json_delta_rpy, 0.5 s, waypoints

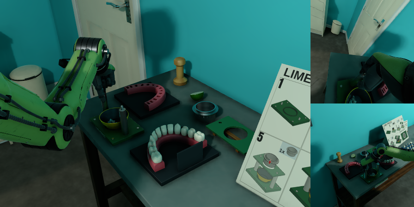R 690 -88 88, 1 1 -100, 99 15 1, 12, tips 12 28 124, 19 64 125, 7 44 69, -10 41 62. Base. Camera -161 -483 589, 83 22 -51, 22 -97 -7

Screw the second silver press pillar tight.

{"arm": {"position": {"x": 0.2, "y": -0.2, "z": 0.2}, "grip": 0.00, "thumb": {"thumb_x": -0.2, "thumb_y": 19.4, "thumb_z": -1.1}, "index": {"index_x": 3.6, "index_y": -19.6, "index_z": -3.7}, "middle": {"middle_x": 0.0, "middle_y": -0.1, "middle_z": -0.9}, "ring": {"ring_x": 0.0, "ring_y": 0.0, "ring_z": -0.4}}}
